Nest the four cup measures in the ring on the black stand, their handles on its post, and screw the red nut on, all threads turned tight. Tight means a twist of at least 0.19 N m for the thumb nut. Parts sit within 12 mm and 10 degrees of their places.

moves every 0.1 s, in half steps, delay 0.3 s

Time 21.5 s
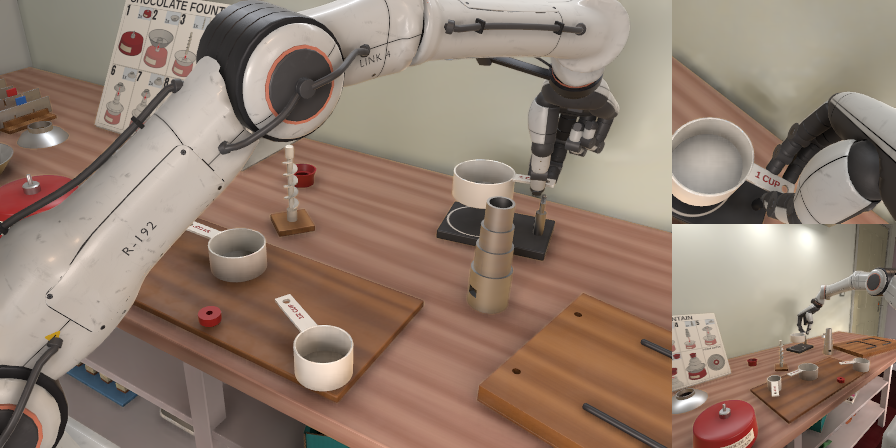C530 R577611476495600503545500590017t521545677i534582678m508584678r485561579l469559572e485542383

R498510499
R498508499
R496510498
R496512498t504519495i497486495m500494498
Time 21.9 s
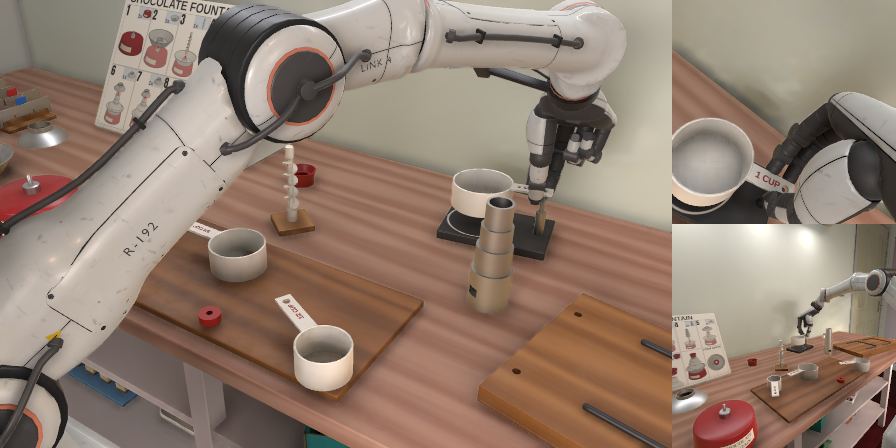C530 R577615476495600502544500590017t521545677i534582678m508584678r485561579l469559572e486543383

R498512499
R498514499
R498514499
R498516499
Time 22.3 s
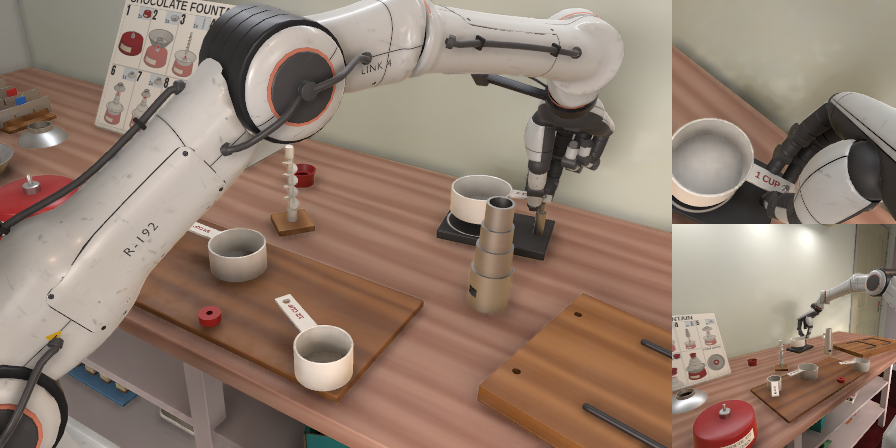C530 R577618476495600502544500590017t521545677i534582678m508584678r485561579l469559572e486543383

R498516499
R498510499
R498504499t502515496i498490496m500495498
Rt501505499i499497499m500498500
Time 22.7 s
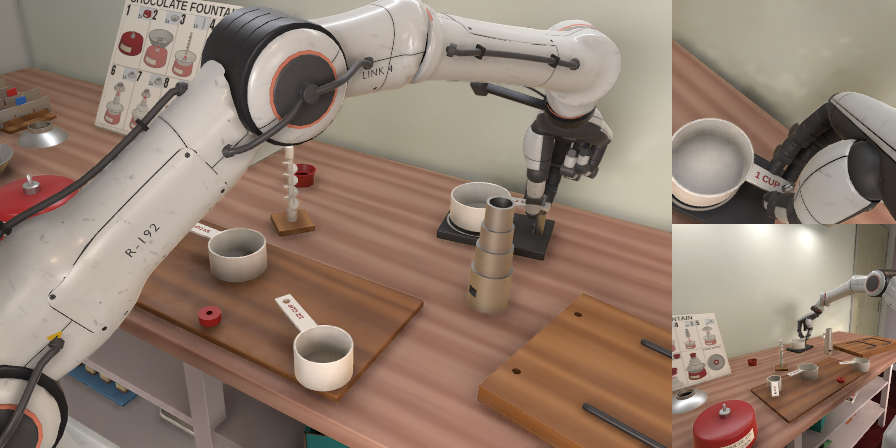C530 R577621476495600502544500590017t521545677i534582678m509584678r485561579l469559572e486544384

Rt500499500i500501500m500501500
Rt500499500i500501500m500501500
Rt500498500i500502500m500502500
Rt500498500i500502500m500503500
Rt501495500i500507500m500506500r500499502l500499502
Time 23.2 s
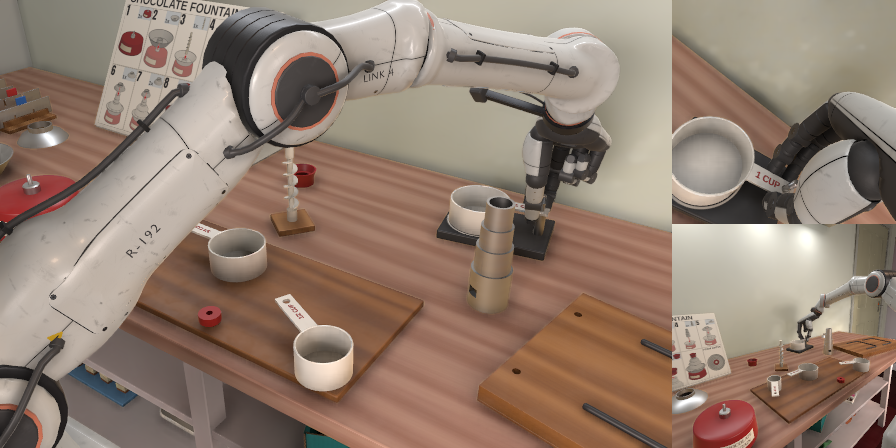C530 R577623476495600503544500590020t521543677i533584678m509585678r485561579l469559572e486544384

Rt501494500i500510500m500508500
Rt500497500r500497508l500499506
Rr500498505l502496506
Rr500498509l502498508
Rr500499507
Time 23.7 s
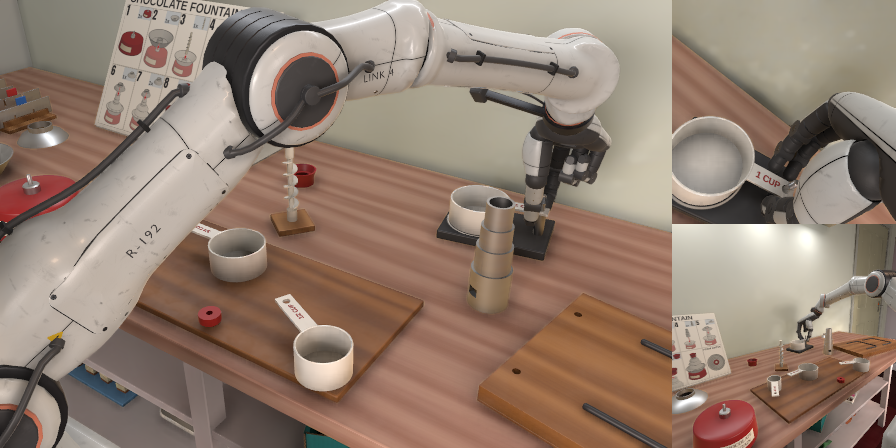C530 R577623476495600503544500590031t521538677i533590678m509591678r485560581l468558573e486544384

Rr500499506l500501504
R499490497r500500503l500500503
R499480497
R498468499r500500501
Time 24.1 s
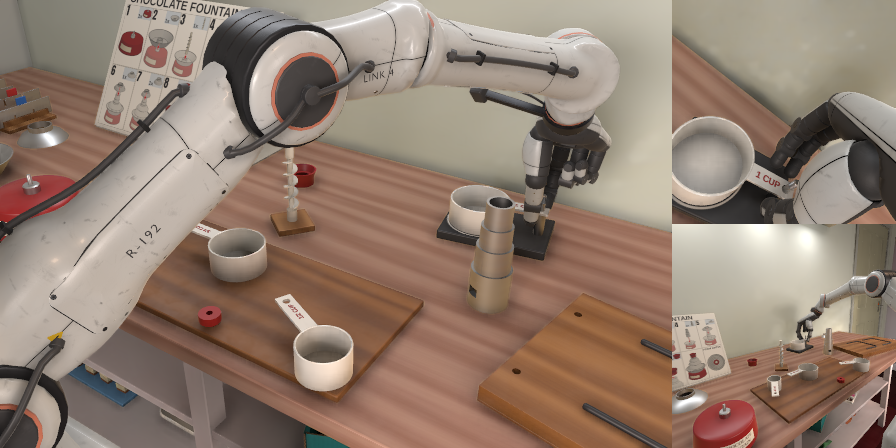C530 R577623476495600503544500590036t521538677i533595678m509594678r486557590l470556582e486544384

R498458499
R498434499
R498418499
R498440499
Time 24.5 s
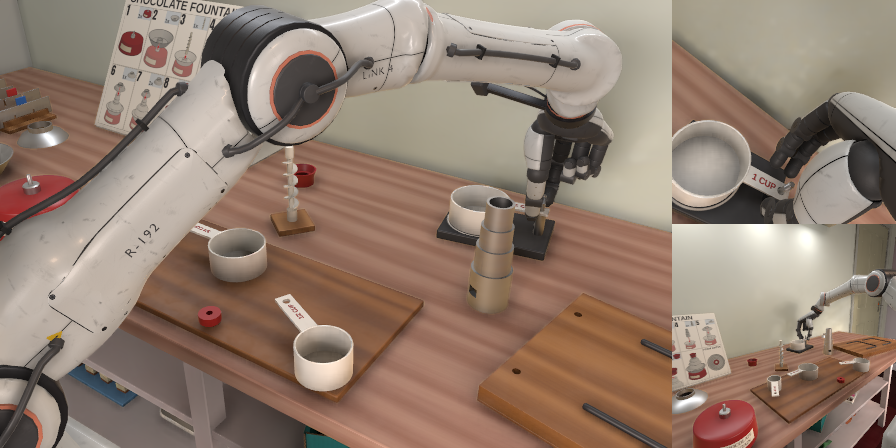C530 R577620476495600503545500590036t521538677i533595678m509594678r486557594l469555584e486543384

hold
R498502499
hold
R496496498498502499500
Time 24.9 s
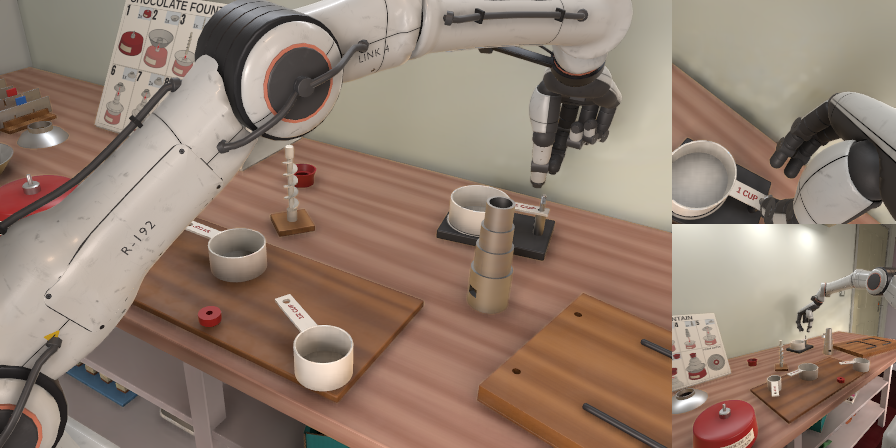C530 R577606476496600503545499590036t521538677i533595678m509594678r486557594l469555584e485542383

R492492498497512501500
R487488500495524502500
R479482498492538502500
R471482498493546501500
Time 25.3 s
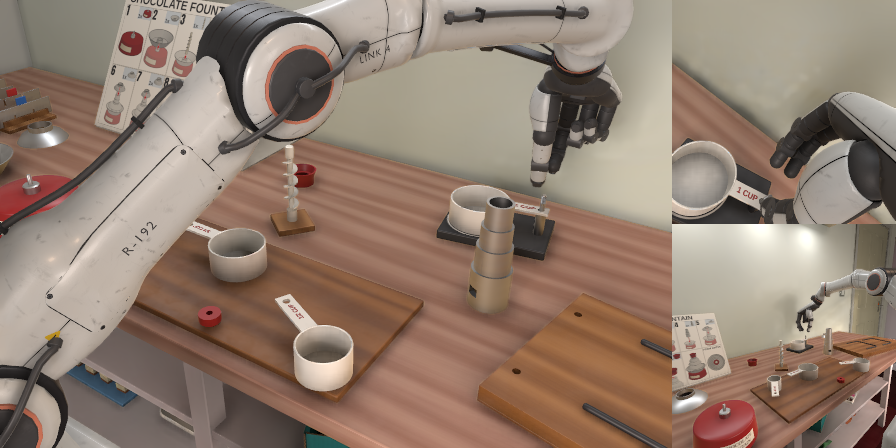C530 R577606475495600502545500589036t521538677i533595678m509594678r486557594l469555584e485542383

R465482497496548500500
R463486496496548500500
R463488496498548499500
R462490495499548497500
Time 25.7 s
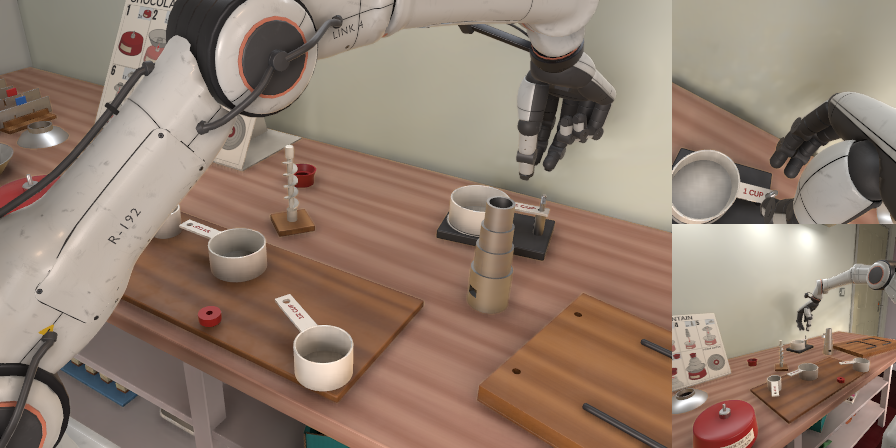C530 R573604475493600500566505575036t521538677i533595678m509594678r486557594l469555584e478536383

R458490493504550497500
R460490494507548495500
R461492493507546495500
R458494493509546496500
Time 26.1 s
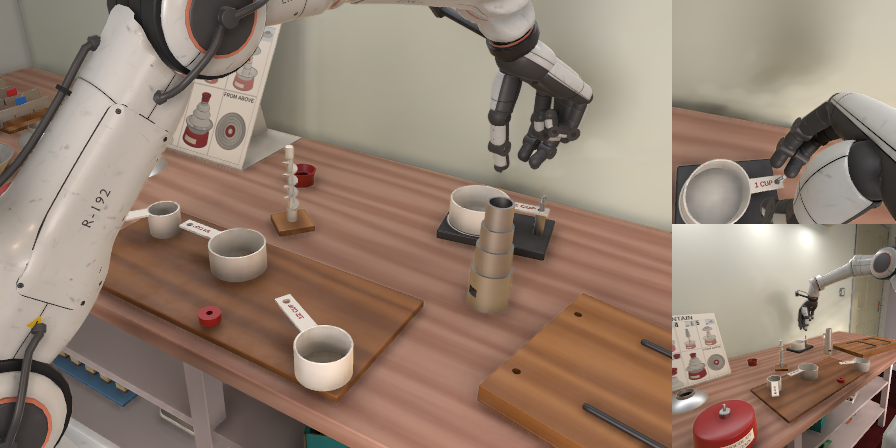C530 R566601475493600502589505545036t521538677i533595678m509594678r486557594l469555584e468528382

R456496492514546496500
R455498491516546495500
R456498490516546495500
R456498490518544496500
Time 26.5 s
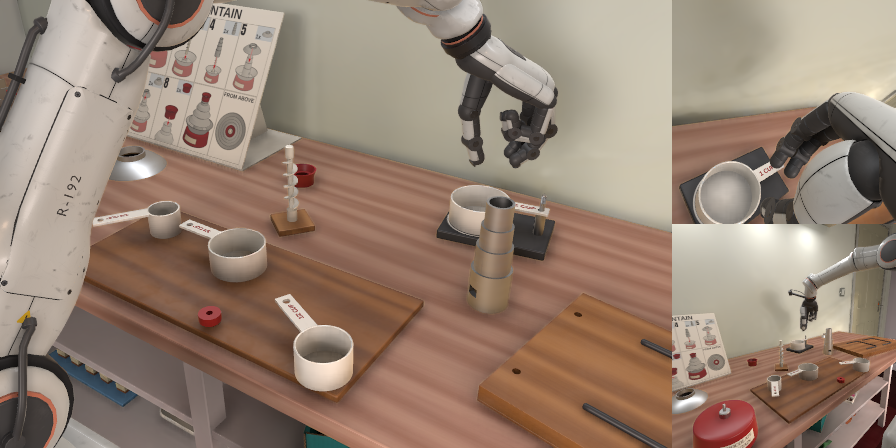C530 R558600474499599511599500511036t521538677i533595678m509594678r486557594l469555584e459523380

R455500491520544497500
R455500491522544498500
R451500490523544499500
R449502489522542501500
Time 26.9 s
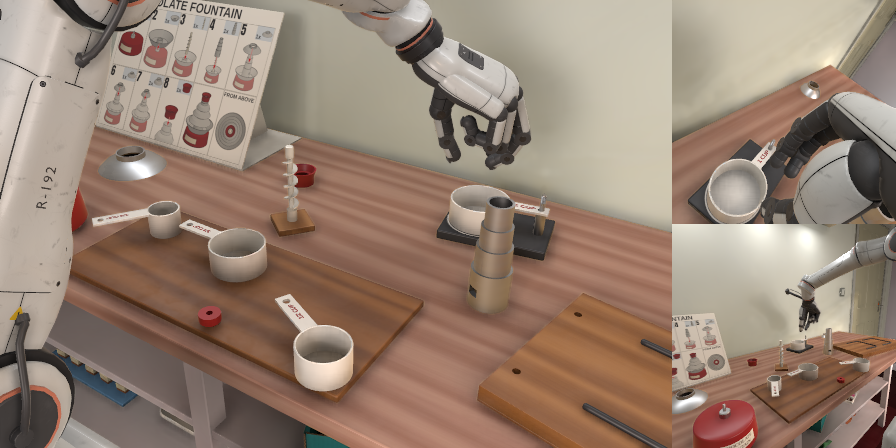C530 R549599473509597524597497477036t521538677i533595678m509594678r486557594l469555584e452518378

R448502490522542501500
R446502491523544503500
R442500489524542506500
R438500489524542511500
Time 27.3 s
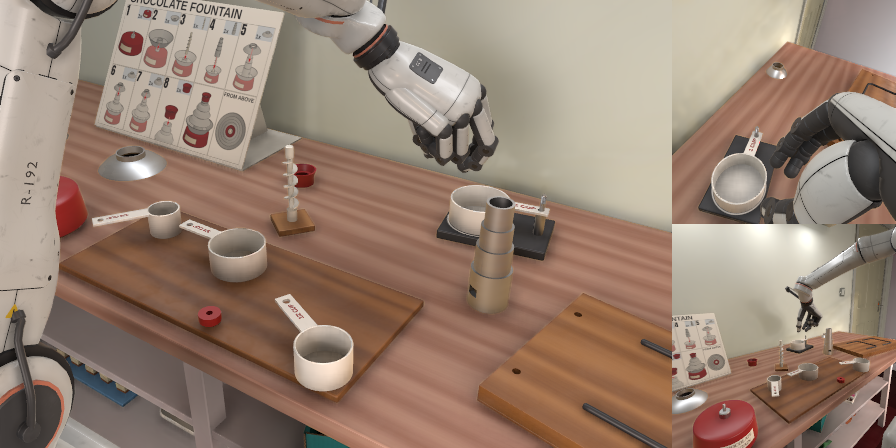C530 R540599472520591537585502447036t521538677i533595678m509594678r486557594l469555584e446516376

R435502490522542514500
R431502490520542518500
R428500491518540521500
R425498491518538526500
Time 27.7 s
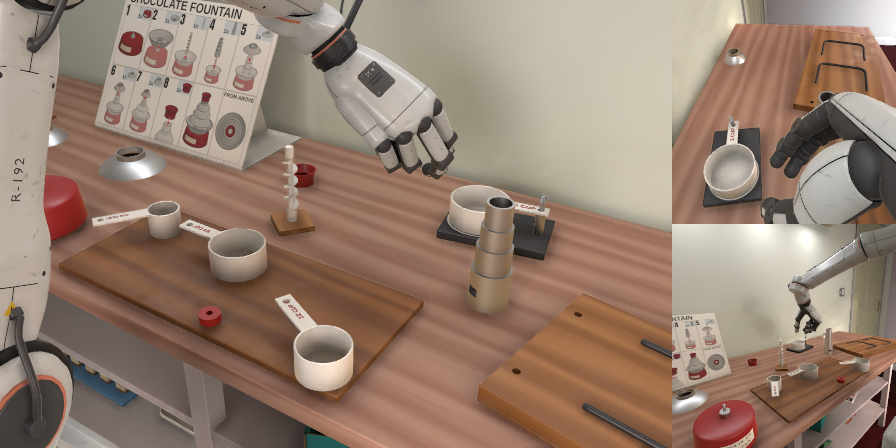C530 R528599471531584545564517425036t521538677i533595678m509594678r486557594l469555584e442515374

R422498492513538530500
R418498492509538534500
R418498492503536536500
R418498492501534537500
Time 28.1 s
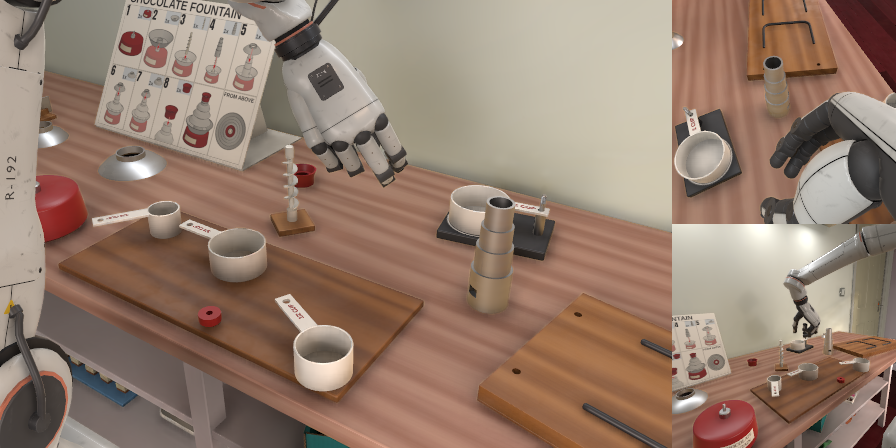C530 R513599470534581548535536413036t521538677i533595678m509594678r486557594l469555584e439514373

R417498494496534537500
R414500495492534536500
R414502495486532535500
R412504496480534533500
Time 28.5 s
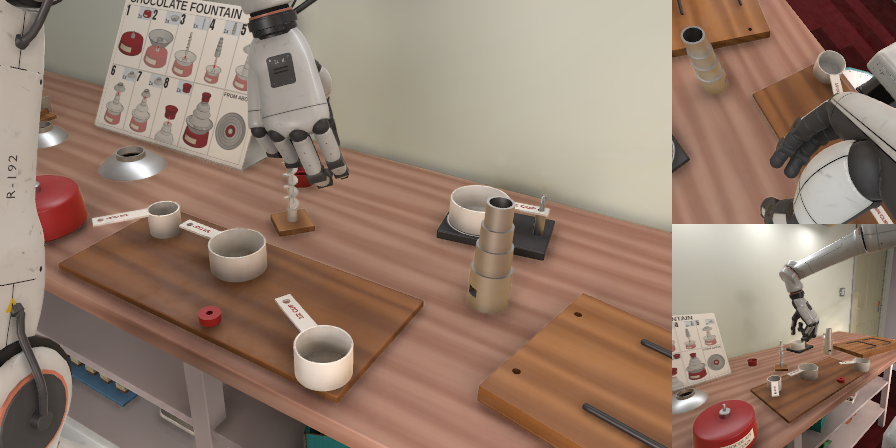C530 R495599468526587543500544410036t521538677i533595678m509594678r486557594l469555584e439515375

R409508496478534529500
R404514496474532527500
R396528494470528522500
R394544495470522518500
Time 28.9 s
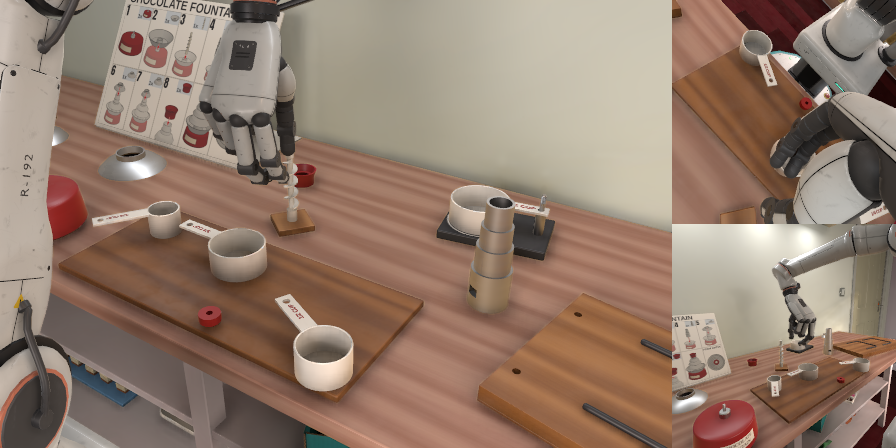C530 R476599466514595528467531411036t521538677i533595678m509594678r486557594l469555584e440518382

R412556496477514513500
R439560495486506509500
R464552494
R481540497
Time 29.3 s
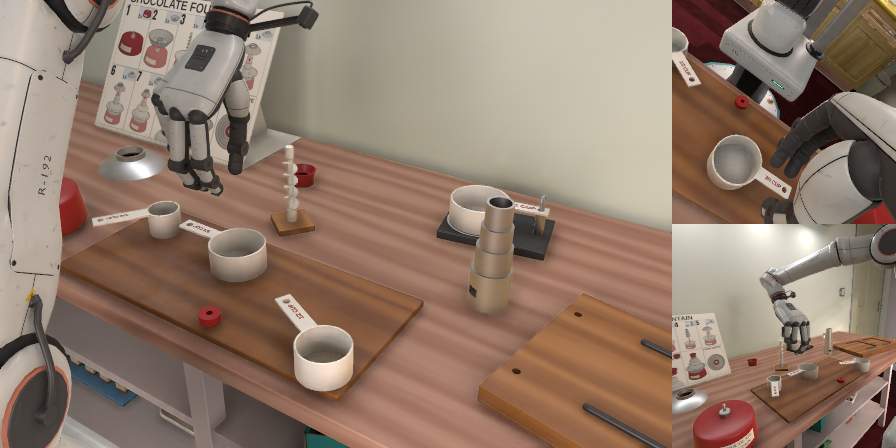C530 R454606465503600506446507416036t521538677i533595678m509594678r486557594l469555584e440524393

R495520497
hold
hold
hold
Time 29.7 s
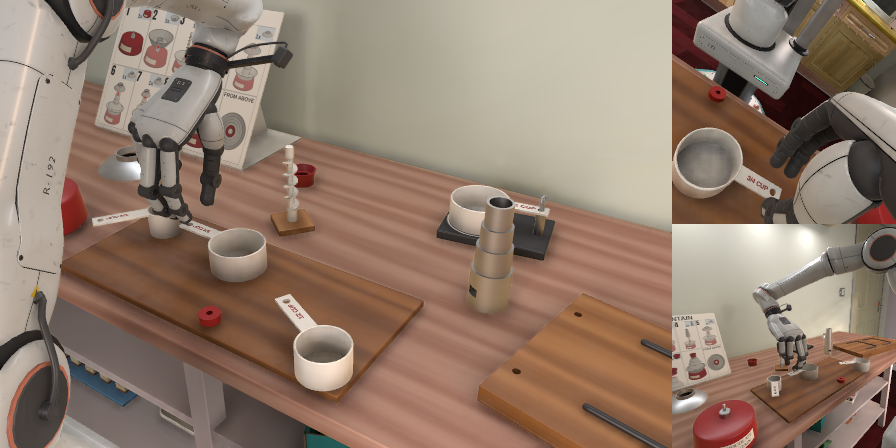C530 R445617464501600499443500418036t521538677i533595678m509594678r486557594l469555584e438527397

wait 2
R502498496
hold
R502500496
hold
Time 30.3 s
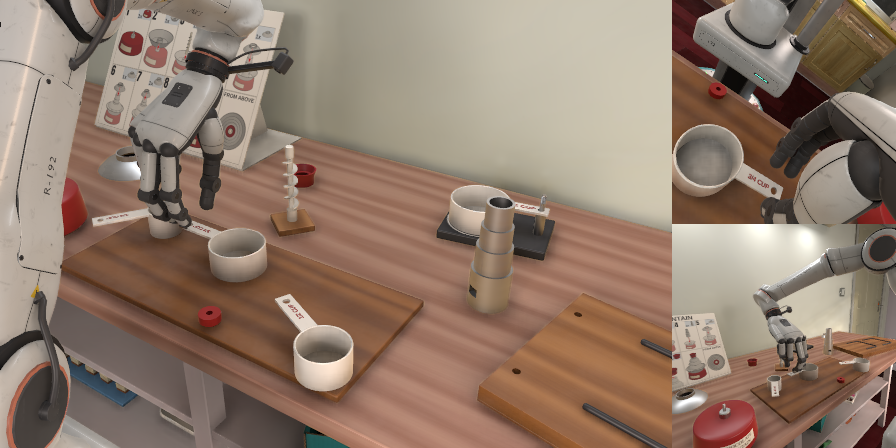C530 R445618464500600500443500418036t521538677i533595678m509594678r486557594l469555584e439527397

hold
hold
R498504495
R498512492
